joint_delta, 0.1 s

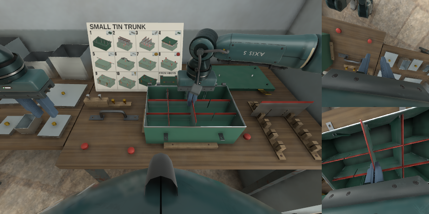R joints 94 31 -98 98 -87 83 -114, 465 -107 913, 1 0 -100, 0 100 0, 1. L joints -28 116 31 124 109 -78 45, 354 307 990, 0 0 -100, 0 100 0, 30. Torso joints 359. Base. Head 0 48. Camera 108 0 1285, 67 0 -74, 0 -100 0

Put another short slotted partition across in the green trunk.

R481499490499481483502499 B500500500 E500500
